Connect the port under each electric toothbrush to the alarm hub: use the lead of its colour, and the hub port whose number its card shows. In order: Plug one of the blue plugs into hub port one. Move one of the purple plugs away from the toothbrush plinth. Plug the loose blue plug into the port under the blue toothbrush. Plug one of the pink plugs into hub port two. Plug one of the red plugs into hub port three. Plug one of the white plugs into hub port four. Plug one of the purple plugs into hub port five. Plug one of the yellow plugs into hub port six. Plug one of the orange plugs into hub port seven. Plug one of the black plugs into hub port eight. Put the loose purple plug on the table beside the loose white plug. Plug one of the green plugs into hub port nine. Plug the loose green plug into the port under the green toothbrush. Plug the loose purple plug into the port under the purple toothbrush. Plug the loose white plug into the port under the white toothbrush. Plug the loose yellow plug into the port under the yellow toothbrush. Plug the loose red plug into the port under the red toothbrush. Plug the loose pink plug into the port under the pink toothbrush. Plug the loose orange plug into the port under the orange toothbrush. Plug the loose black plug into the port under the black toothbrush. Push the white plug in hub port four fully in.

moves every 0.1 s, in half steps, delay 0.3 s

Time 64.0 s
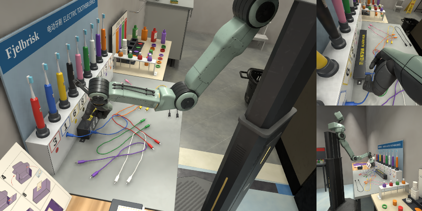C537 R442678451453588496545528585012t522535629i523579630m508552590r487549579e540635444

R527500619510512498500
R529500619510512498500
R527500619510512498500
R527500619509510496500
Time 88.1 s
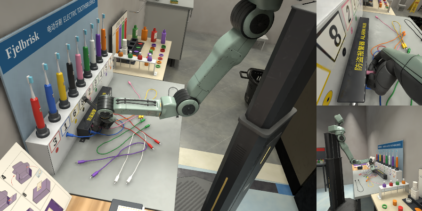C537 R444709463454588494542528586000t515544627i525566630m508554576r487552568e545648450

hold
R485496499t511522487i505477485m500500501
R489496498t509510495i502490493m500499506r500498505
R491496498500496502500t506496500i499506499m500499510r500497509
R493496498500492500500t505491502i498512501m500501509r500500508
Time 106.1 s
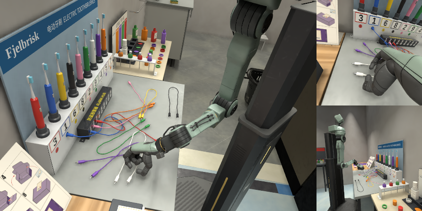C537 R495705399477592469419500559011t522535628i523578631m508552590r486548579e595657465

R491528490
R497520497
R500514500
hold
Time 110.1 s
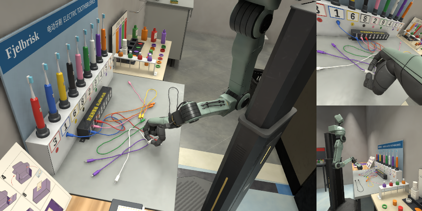C537 R512694435480596479440505580000t523541628i526566630m508554576r486552567e611652476

R476502578501534494500
R455506570499538494500
R440510566497540495500
R429510564495540497500
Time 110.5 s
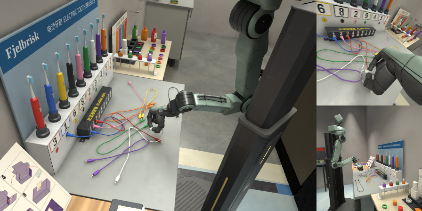C537 R513693454481597482460509591000t523541628i525566630m508554576r486552567e619651470

R424508561493540498500
R416504553492536500500
R407502543492532502500
R407506531494528501500
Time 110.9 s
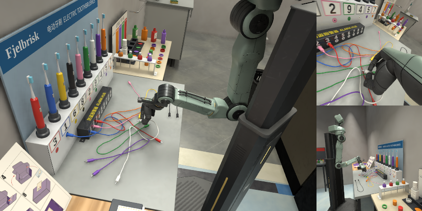C537 R499695469480596484489514598000t523541628i525566630m508554576r486552567e605656459

R413512521495524503500
R424522516493520506500
R435530514493516506500
R445534511495512505500
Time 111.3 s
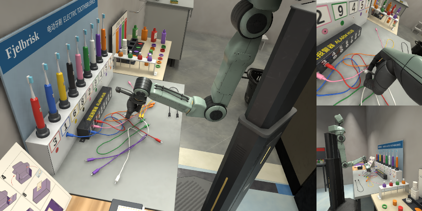C537 R479697477475595482512521597000t523541628i525566630m508554576r486552567e581657457

R453532509495510505500
R466524506497506505500
R481514505497502505500
R492506502
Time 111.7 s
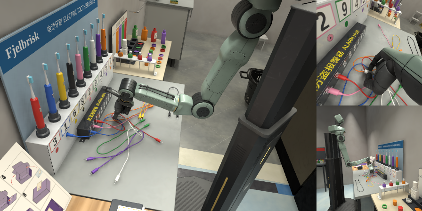C537 R465703480470593481522526594000t523541628i525566630m508554576r486552567e566655457

Rt502509496i501492497
Rt501506497i500495498
R500500500t501505498i500496499
Ri500496498
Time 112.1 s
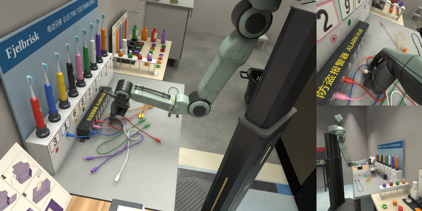C537 R461706481467592480523529593000t523541628i525566631m508554576r486552567e562654458

hold
hold
R490504500499502496500
R478508501498504492500
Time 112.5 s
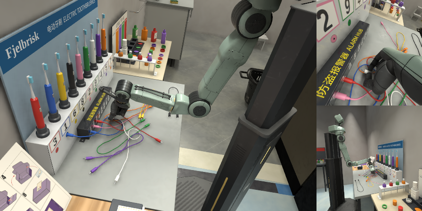C537 R461706481467592480523529593000t524541628i524567632m508554576r486552567e562654458

R472508503498504492500
R472508503498502492500
R476504502
R482500502
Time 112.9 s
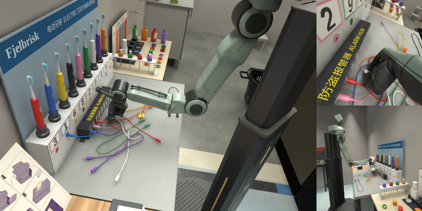C537 R458707481470593479526529592000t524541628i524567632m508554576r486552567e558653458

R484498504t500505498i501495497
R484498504
R484500502
R486500501
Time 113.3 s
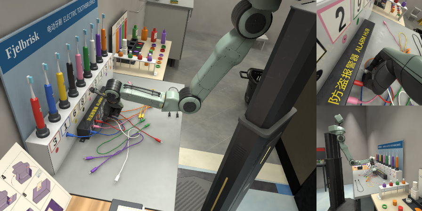C537 R453708482473594479527529592000t524541628i524567632m508554576r486552567e551650459

hold
Rt501506497i501494497r500500501
R498500500t501505498i501495498
Rt501506497i501494497
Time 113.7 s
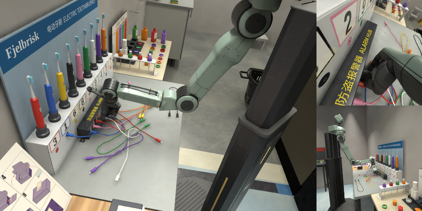C537 R450708482473594479527529592000t523541628i525567631m508554576r486552567e548649459

Rt501507497i501493496
Rt501505498i501495498
Rt501506498i501494497
Rt501507497
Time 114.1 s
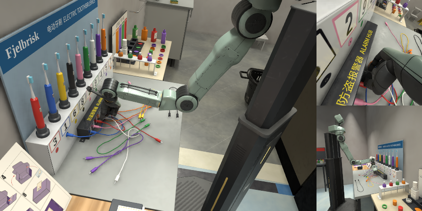C537 R450708482472594479527529592000t523541628i525567631m508554576r486552568e547649459

Ri501493496
Rt501508496
R500500500t501505498i501495497r500500499
R508500500
R520500497
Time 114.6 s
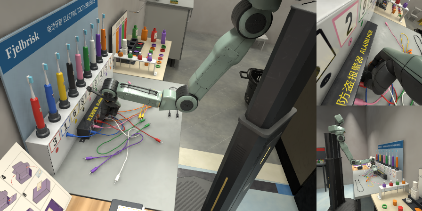C537 R450708482472594479527529592000t523542629i524567631m508554576r486552568e547649459

R526500496
R524500496
R514500499
hold
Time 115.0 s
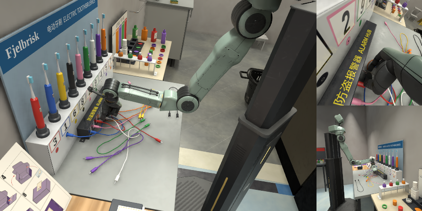C537 R452708482473594479527529592000t523541629i525567631m508554576r486552567e549650459

hold
hold
R502500500
hold
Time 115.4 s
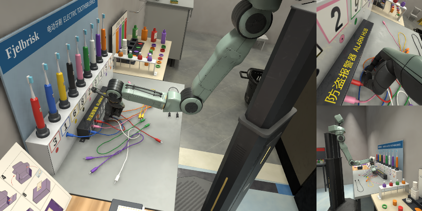C537 R455708481472594479527529592000t523541629i525567631m508554576r486552567e552651459

hold
hold
hold
hold
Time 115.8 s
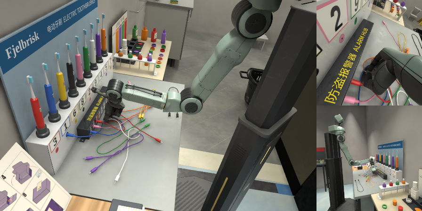C537 R455708481473594479527529592000t523541629i525567631m508554576r486552567e553651459

R498498500502496508500
R497498503504490516500
R497498503503488520500
R495496503503488520500
R488498503r500500501
R484500504
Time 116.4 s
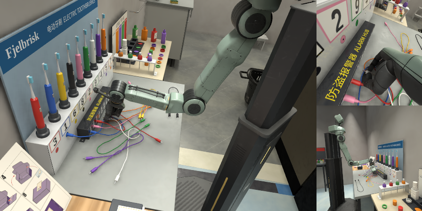C537 R455708482467592479521529593000t523541629i525567631m508554576r486552567e556652458

R482500502
R484502502
R486500501
R486498501
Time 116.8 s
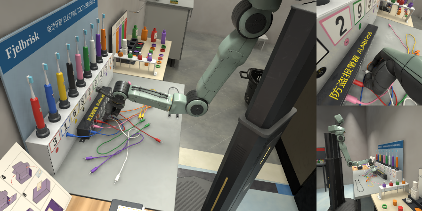C537 R451708482461590478515529594000t523541629i525567631m508554576r486552568e558653459

hold
Rt501506497i501494497
Rt501507497i501493496
R498500500
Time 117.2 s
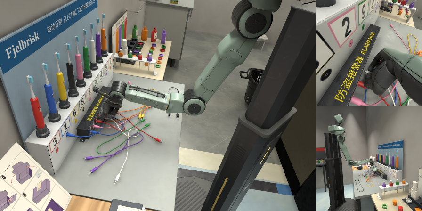C537 R449708483461590478515529594000t523541629i525567631m508554576r486552568e556652459

Rt502509496i502491495
Rt502510495
Ri502490494
hold
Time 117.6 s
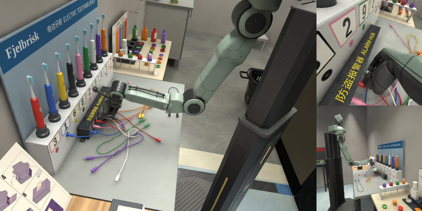C537 R449708483461590478515529594000t522542628i525567631m508554576r486552568e556652459

hold
hold
R492500502500506498500
R486498501499514496500t503517491i504484490m500500501r500499501
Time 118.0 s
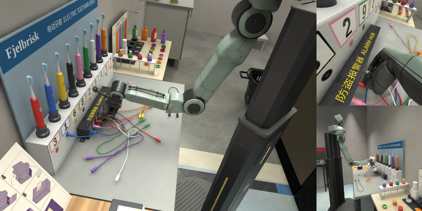C537 R449708483461590478515529594000t523542628i525567631m508554576r486552568e556652459

R482498502499518496500t505525485i506476483
R482498502499516496500t505527484i506476482
R481496505500510498500t505528483i506475481r500500499
R479498505m500500499
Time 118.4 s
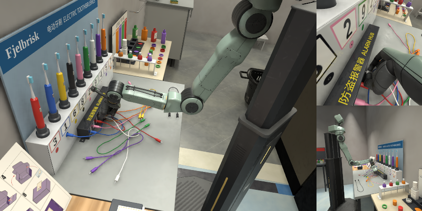C537 R447708483462590481524529593000t522542628i525566631m508554576r486551568e551651459

R481498505t507527483i506474481
Rt506526484
hold
hold
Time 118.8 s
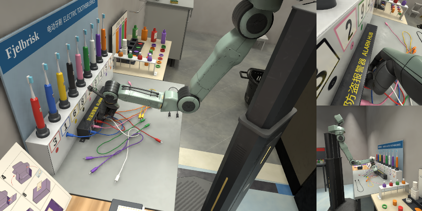C537 R446708483462591483528529592000t520543628i524567632m508554576r486551568e549650458

hold
R489498505t503514493i503485491
R491498504t500501500i500499500
R493498504500496502500t500499500i500501500
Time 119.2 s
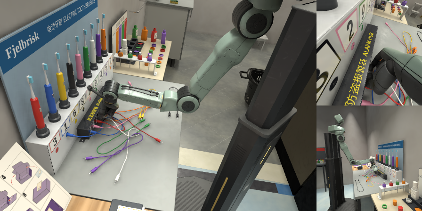C537 R446708483462591483528529592000t519543628i524567632m508554576r486551567e548649459

R495498503500492500500
R497500503500490500500t500499500i500501500
R498500500500488500500t500499500i499502500
R498500500t500495500i499506500m500500501r500500501
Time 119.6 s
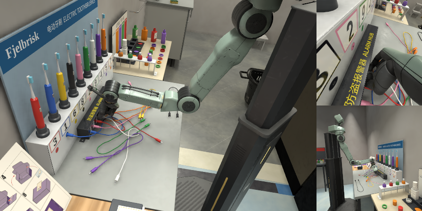C537 R446707483462591482526529592000t519542629i525568632m508554576r486551567e549650459

Rt502491500i499511499m500499506r500498506
Ri498513498m500499507r500499506
Rt502497500i499510498m500500507r500499507
Ri500503499m499500507r500499506
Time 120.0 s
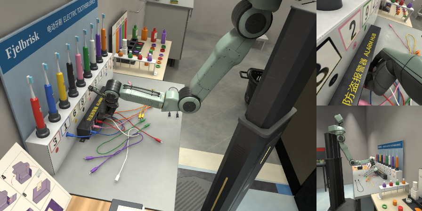C537 R446707483463591480520529594005t519538628i524572631m508554576r486551568e550650459

R502494501t502500501i500497501m499500506r500499505
R506484501t502500501i500496501r500499503
R518470500t502500501m500500502
R532458496500498500500t501501500i500498500
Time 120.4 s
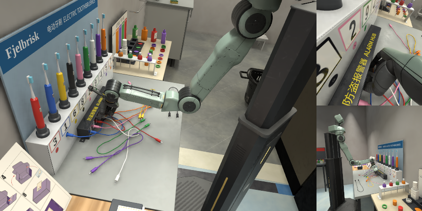C537 R446707483463591480520529594015t521534628i523582630m508553587r486549577e550650459

R544444487500494500500t500501499
R547436474502490500500
R541430455504482501500
R528430436506474501500
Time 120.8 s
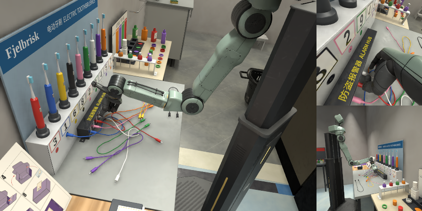C537 R452698482463591479518529594012t523534629i523578631m508552589r487548579e556652458

R515440418510466500500
R506454404513458501500
R501472393511452503500
R501486387512448505500
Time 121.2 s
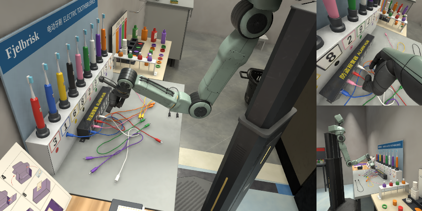C537 R459684471466591478504525597012t523534628i523578631m508552589r487548579e562654456

R503496384512446505500
R503502386510448508500
R501512395508452508500
R502524407506456509500
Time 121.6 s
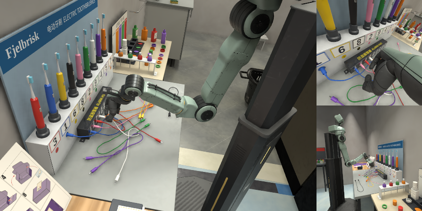C537 R460679447472593476467514593012t523534628i523578631m508552589r487548579e567655452

R504540421504464509500
R502550434504470507500
R501554446503474505500
R500550457501480506500
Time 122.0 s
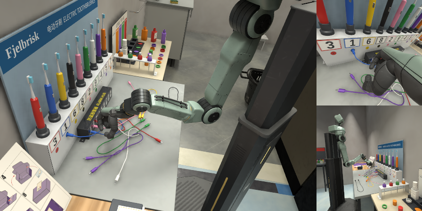C537 R460682425475593474437505577012t523534628i523578631m508552589r487548579e572656450

R501538471499486504500
R502524481499492502500
R502512491
R500504498500498500500
